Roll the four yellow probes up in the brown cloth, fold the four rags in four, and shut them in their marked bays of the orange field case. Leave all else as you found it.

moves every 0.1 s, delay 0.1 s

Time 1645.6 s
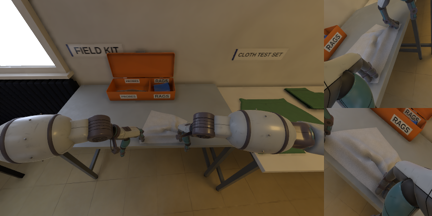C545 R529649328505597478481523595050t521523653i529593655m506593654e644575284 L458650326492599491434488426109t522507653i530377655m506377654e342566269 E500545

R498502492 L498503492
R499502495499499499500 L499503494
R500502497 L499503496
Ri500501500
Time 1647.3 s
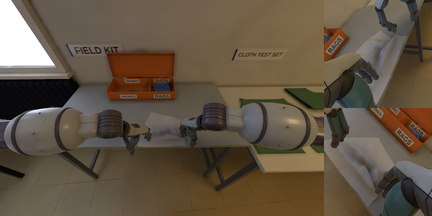C545 R534639331508598480461521590055t521521653i530596655m506596654e649567279 L472641323491599487442484420091t522495654i530385656m506382655e349567280 E500545

R513495516501488501500t500499500i500501500m500501500 L529497500500495500500t500497500i500501500m500501500
R513495516501489501500t500496500i500504500m500503500 L529497500500495500500t500501499i500500499m500503500
R513493517501489501500t500499500i500501500m500501500e507487494 L529497500500495501500t500500499i500502499m500504500
R513494517501488501500t500496500i500504500m500504500 L529498500500495501500t500501499i500502499
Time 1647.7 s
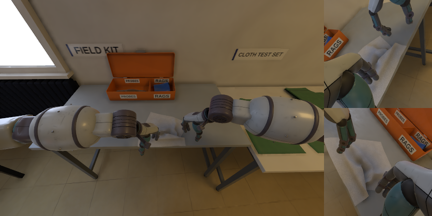C545 R540636338510598483447520582060t521518653i530599655m506598654e652563276 L484639323492599486448483416092t522497654i530385655m506385654e358572290 E500545

R513495517501488501500t500499500i500501500m500501500 L529499500500494500500t500496500i500503500m500502500
R512497517501488501500t500496500i500504500m500504500 L529501499500494500500t500499500e530512523
R510498517501489501500t500499500i500501500m500501500 L529503498500494500500t500497500i500503500m500501500e531512522
R506501518501489501500t500496500i500504500m500504500 L529504498500494501500t500493500i500507500m500503500e532513521
